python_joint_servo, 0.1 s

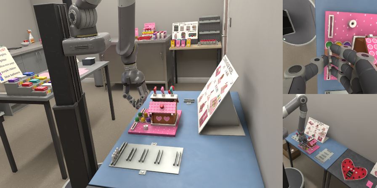R joints 40 47 3 143 6 -17 -21, 310 -171 99, 8 -2 -100, 97 -24 9, 0, tips 0 -14 175, 30 9 178, 0 9 178, -30 10 177. Torso joints 988. Base. Camera 410 -1261 546, -6 94 -34, 100 4 -9
arm.servo_j([0.690, 0.819, 0.057, 2.495, 0.113, -0.291, -0.372])
arm.gripper.move(0.000)
arm.move_thumb(0.000, -0.014, 0.175)
arm.move_index(0.030, 0.009, 0.178)
arm.move_middle(0.000, 0.009, 0.178)
arm.move_ring(-0.030, 0.010, 0.177)
torso.move(0.988)
base.move(0.000, 0.000, 0.000)

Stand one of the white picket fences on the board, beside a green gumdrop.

arm.servo_j([0.573, 0.881, 0.095, 2.493, 0.254, -0.365, -0.335])
arm.move_thumb(0.000, -0.005, 0.171)
arm.move_index(0.030, 0.005, 0.176)
arm.move_middle(0.000, 0.003, 0.175)
arm.move_ring(-0.030, 0.005, 0.175)
